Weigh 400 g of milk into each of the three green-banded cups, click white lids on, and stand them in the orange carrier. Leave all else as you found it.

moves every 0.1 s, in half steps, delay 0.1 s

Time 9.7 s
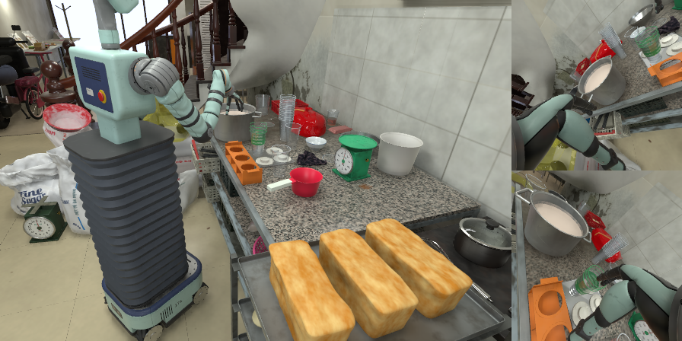C528 R475606610500600500563500578081t513490603i518589604m503590605e447607535 L393601640500600500437500422081t513510603i518411604m503410605e353616589

B501452578
B500454575
B500456572
B501459568
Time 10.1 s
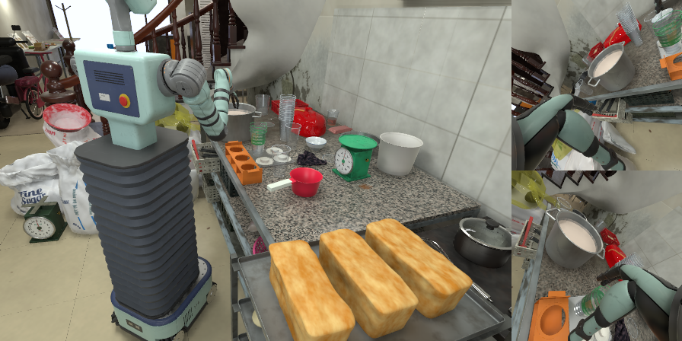C528 R471606621500600500540500592081t513490603i518589604m503590605e461607541 L384601629500600500460500408081t513510603i518411604m503410605e357616571

B501461563
B500464557
B499468552
B499472546
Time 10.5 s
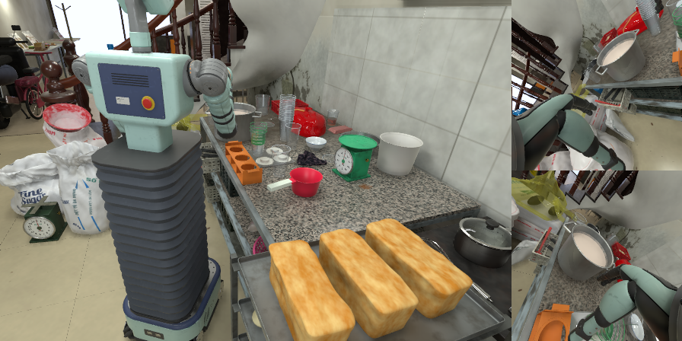C528 R466606629500600500521500598081t513490603i518589604m503590605e472607549 L379601620500600500479500402081t513510603i518411604m503410605e364616557

B500476540
B500480533
B500484525
B500489518
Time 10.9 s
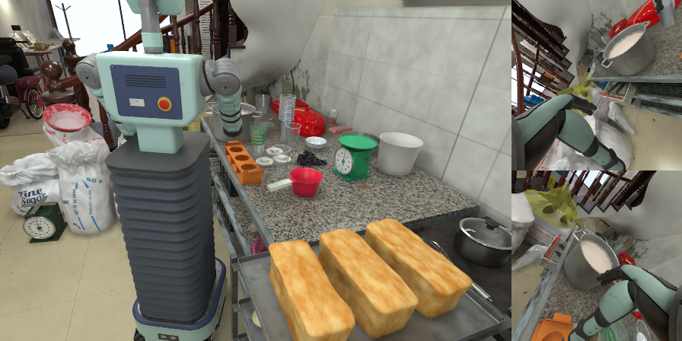C528 R462606633500600500510500600081t513490603i518589604m503590605e477607555 L376601614500600500490500400081t513510603i518411604m503410605e369616549

B499494511
hold
hold
hold
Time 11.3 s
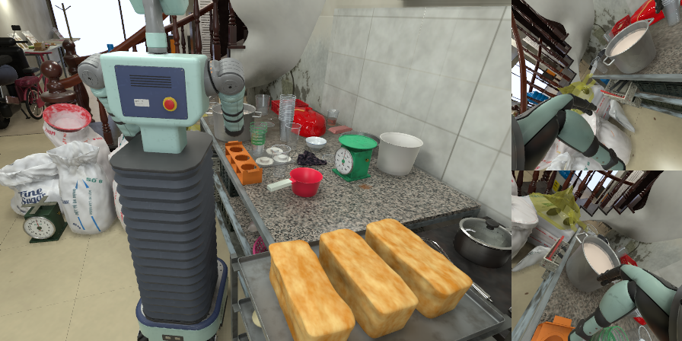C528 R461606634500600500507500600081t513490603i518589604m503590605e479607556 L376601612500600500493500400081t513510603i518411604m503410605e371616547

hold
hold
hold
hold
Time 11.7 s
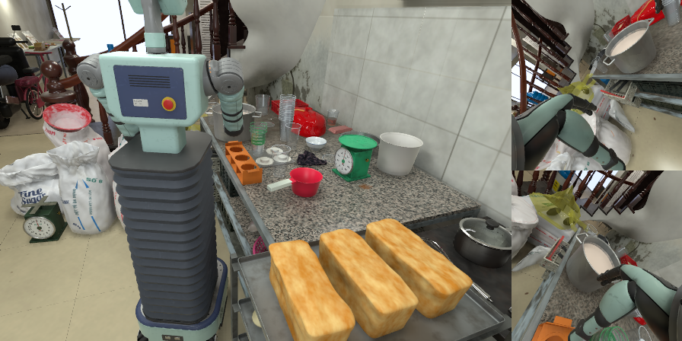C528 R460606634500600500507500600081t513490603i518589604m503590605e479607556 L375601613500600500493500400081t513510603i518411604m503410605e371616547

hold
hold
hold
Ri500501500
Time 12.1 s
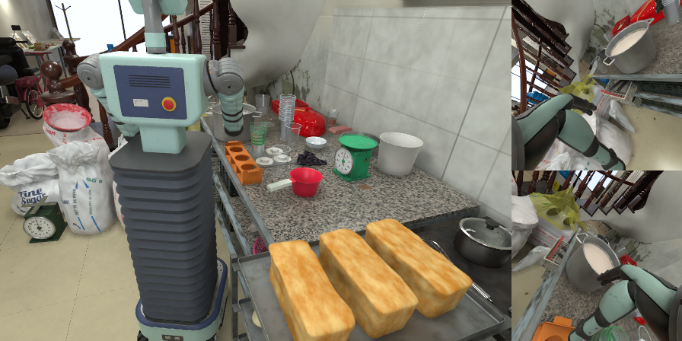C528 R460606634500600500507500600081t513490603i518589604m503590605e479607556 L375601612500600500493500400081t513510603i518411604m503410605e371616547

Rt500496499i500505498m500502499
Rt500489494i500512493m500509495
Rt499484490i500518488m500516490
Rt499484488i500517487m500516489
Rt499489490m500513490
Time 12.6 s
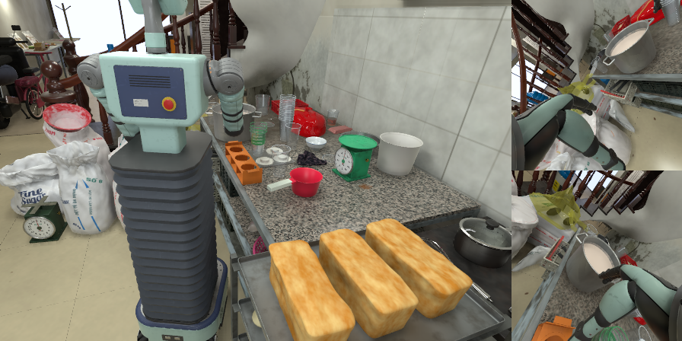C528 R460606634500600500507500600081t512480599i518599600m503597601e479607556 L375601613500600500493500400081t513510603i518411604m503410605e371616547

hold
Rt501497497
hold
R506498498t501503503i500496503m500496503
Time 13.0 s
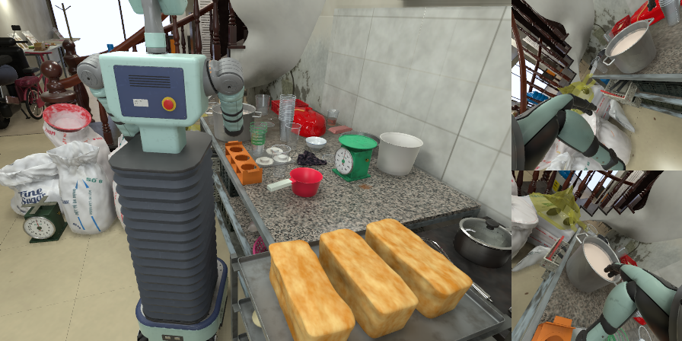C528 R460606634500600500507500600081t512470589i518610590m503610591e479607556 L375601613500600500493500400081t513510603i518411604m503410605e371616547

R527504501t501504504i500495504m500495504e537498498
R552514503t500504504i500495504m500495504e575496494
R582526505t500503503i500496504m500496504e589496485
R603536508500498500500i500497503e585498475
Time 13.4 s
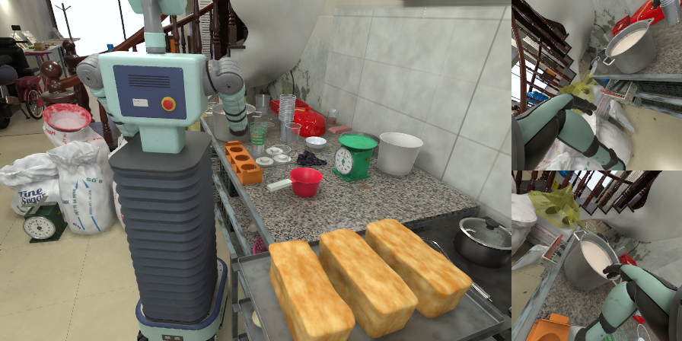C528 R466608634500600500507500600081t513472592i518606593m503606595e487607556 L375601613500600500493500400081t513510603i518411604m503410605e371616547

R612540508
R612538508t500502502
R607538507t500501500i500497501m500498500
R599534507502498499500t500498499i500499500m500499500
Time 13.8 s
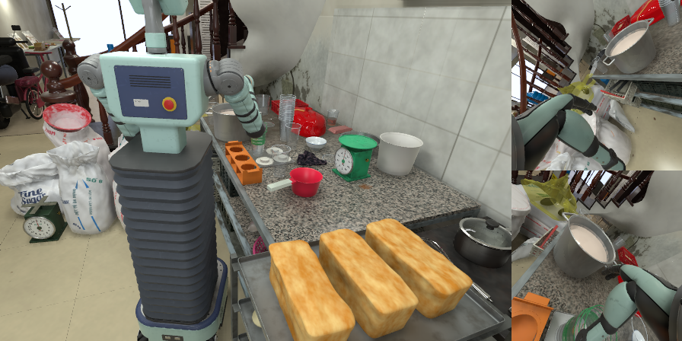C528 R490617637500600499506501600081t513475595i518603596m503603597e504606550 L376601612500600500493500400081t513510603i518411604m503410605e371616547

R576524505t500499499i500500499m500500499
R550516501t500501501i500501499m500501500
R523506500
hold
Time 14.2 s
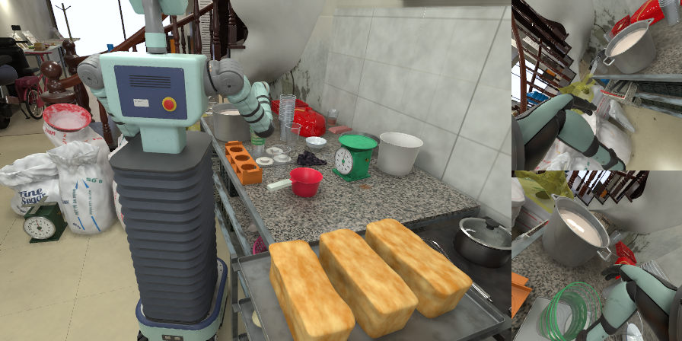C528 R508624638500600500505500600081t513475595i518602596m503603597e513604546 L376601612500600500493500400081t513510603i518411604m503410605e371616547

hold
hold
hold
hold
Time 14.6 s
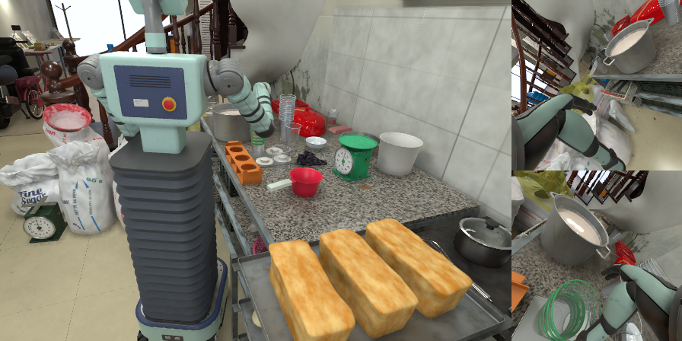C528 R508624639500600500505500600081t513476596i518602596m503603597e513604546 L376601612500600500493500400081t513510603i518411604m503410605e371616547

R497496497
hold
R497494497
hold
hold
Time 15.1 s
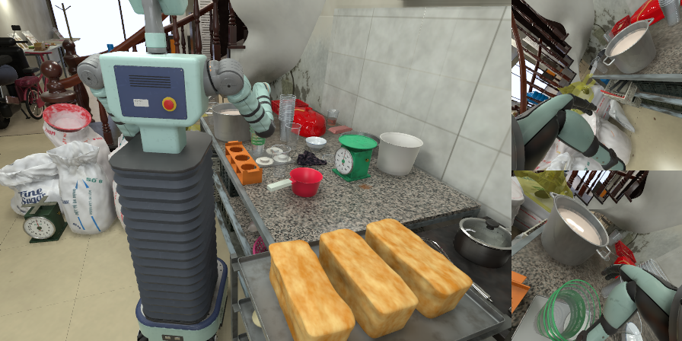C528 R508624638500600500505500600081t513476596i518602596m503603597e513604546 L376601612500600500493500400081t513510603i518411604m503410605e371616547

R499518496
R498538494
R497542495
R497536497
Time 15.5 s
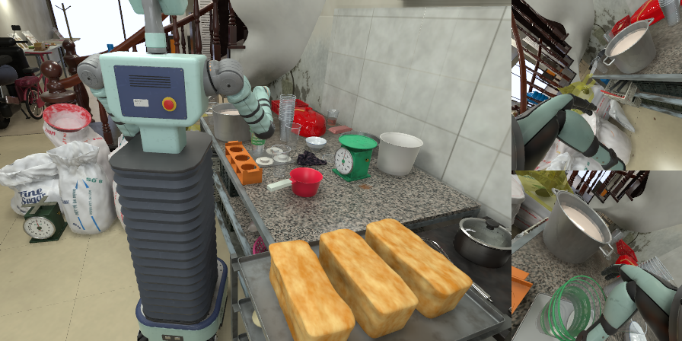C528 R508629638500600500505500600081t513476596i518602596m503603597e512605545 L376601612500600500493500400081t513510603i518411604m503410605e371616547

R498520499
R498504499
hold
hold
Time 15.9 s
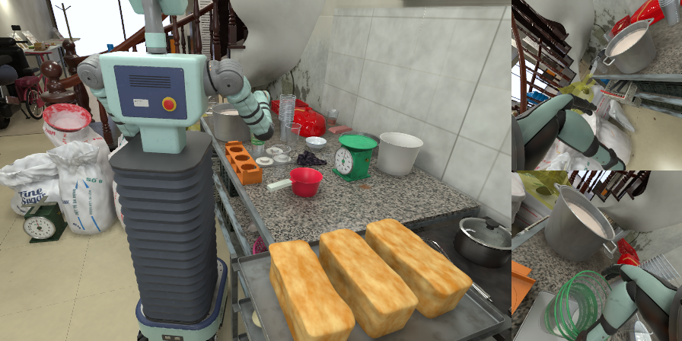C528 R508634638500600500505500600081t513476596i518602596m503603597e512606543 L376601612500600500493500400081t513510603i518411604m503410605e371616547

Rt500502501i500499501m500497502
Rt500508505i500494505m500491506
Rt500512507i500490507m500487508
Ri500488507m500487506
Ri500486506m500487503
Ri500497501m500493501
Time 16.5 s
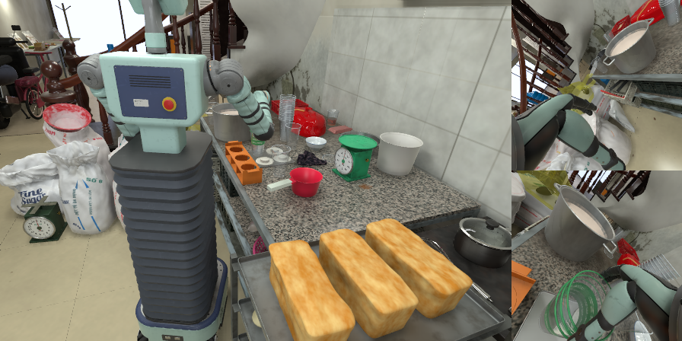C528 R508634638500600500505500600081t513485601i518594602m503592604e512606543 L376601612500600500493500400081t513510603i518411604m503410605e371616547

Rt500510503i500498500m501500500
Rt500518505i500496501m501500500
Rt500522505i499492502m500497500
Rt500518504i499490503m500493501
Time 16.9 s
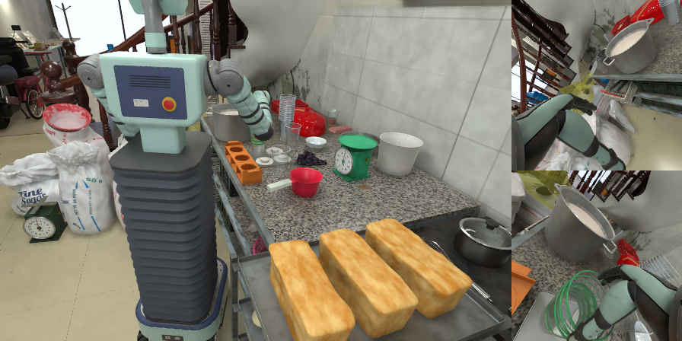C528 R508634638500600500505500600081t513488603i518591603m504590605e512606543 L376601612500600500493500400081t513510603i518411604m503410605e371616547

Rt500515503i499489503
Rm500492501
hold
R499492498
R499470498
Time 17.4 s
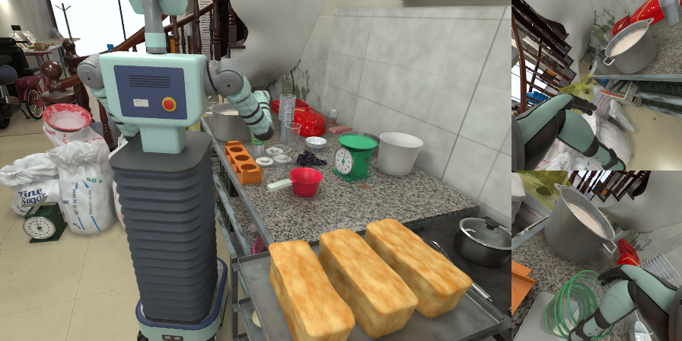C528 R508634638500600500505500600081t513492604i518590603m503589605e512606543 L376601612500600500493500400081t513510603i518411604m503410605e371616547

R499442498
R499410498
R498388499
R499378498500502500500
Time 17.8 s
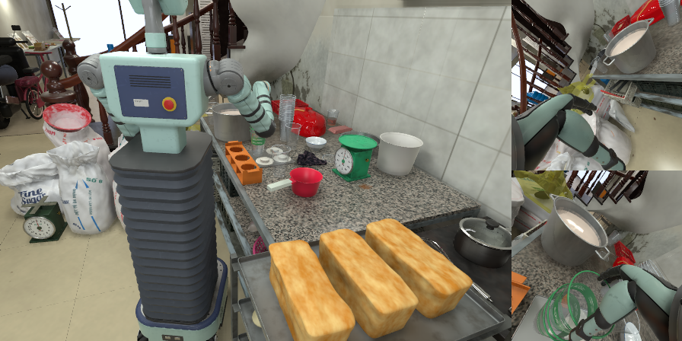C528 R508619638500600500505500600081t513492604i517590603m503589605e513604546 L376601612500600500493500400081t513510603i518411604m503410605e371616547

R503376497
R515388494498506501500
R530404488498510501500
R553426482500518500500
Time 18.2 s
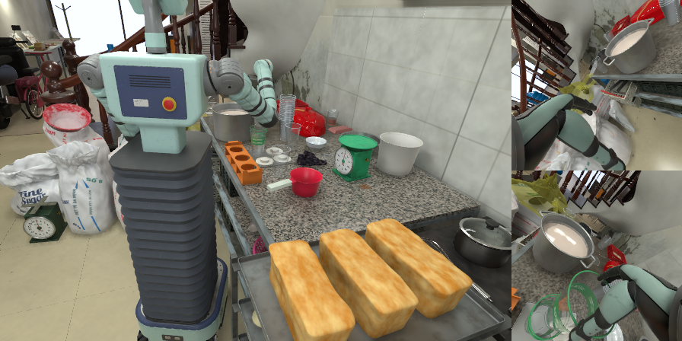C528 R510597637500600500508500600081t513492604i517589603m503589605e517595555 L376601613500600500493500400081t513510603i518411604m503410605e371616547

R574450474500524500500e527478499
R593472469500532500500e527486485
R609486465500538500500e533490475
R614492461500538500500e534490470
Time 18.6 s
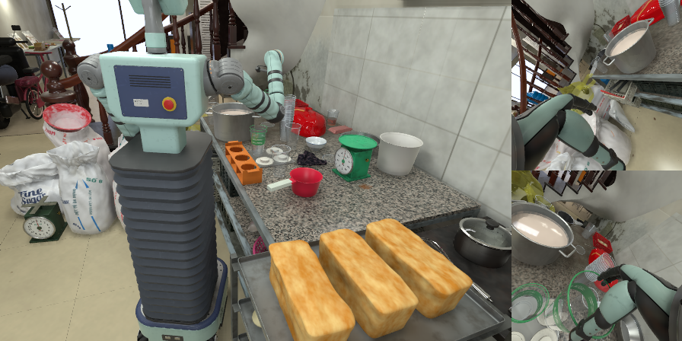C528 R529585632499600500530500596081t513492604i517590603m503589605e523590555 L376601612500600500493500400081t513510603i518411604m503410605e371616547

R615498459499540498500
R613496459499540498500
R610498456499540498500
R609500450499540498500
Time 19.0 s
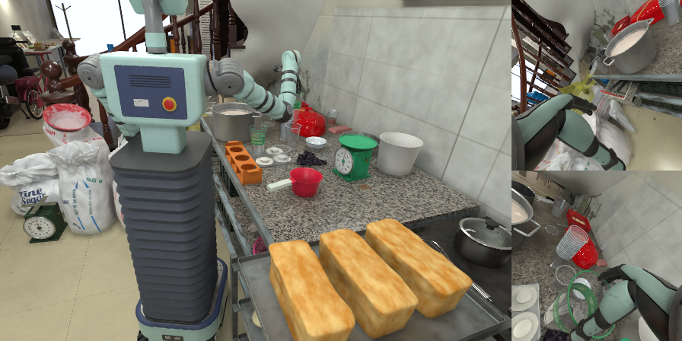C528 R555585623499600500556500583081t513492604i517590603m503589605e530587548 L376601612500600500493500400081t513510603i518411604m503410605e371616547

R610502448499540498500t499512502m500493501
R607504445499540498500
R604506441499540498500
R603508437499540498500
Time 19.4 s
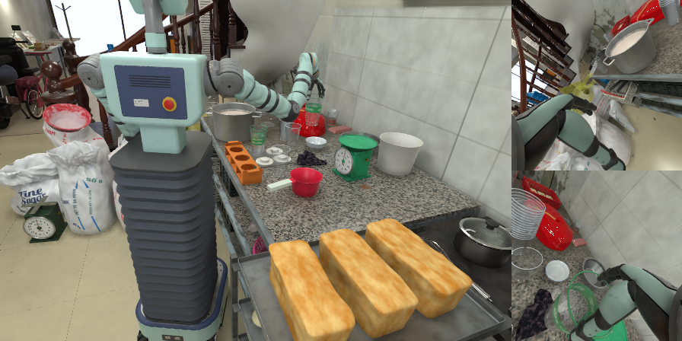C528 R579586612498600500579501562081t512491604i517589603m503588605e536584542 L376601612500600500493500400081t513510603i518411604m503410605e371616547

R603510435499540498500
R602510433499540498500
R599510430499538496500
R595510431499538496500
